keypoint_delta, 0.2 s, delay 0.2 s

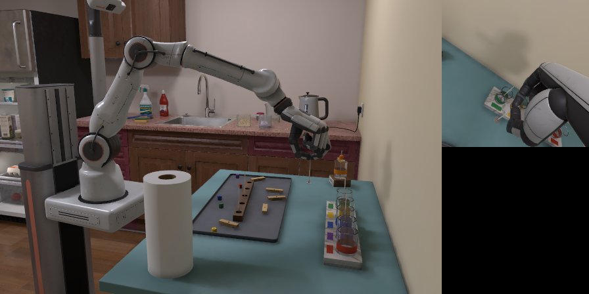R 296 314 1173, 7 100 -2, 95 -7 -30, 0, tips 24 56 154, 27 74 156, 10 64 90, -15 60 80, -31 59 72. Base. Camera 486, 0 22 98, 100 0 0

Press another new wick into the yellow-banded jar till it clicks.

R570494414504499499504498499t502511495i502491495m500499500r500500500l501500500 B500500500
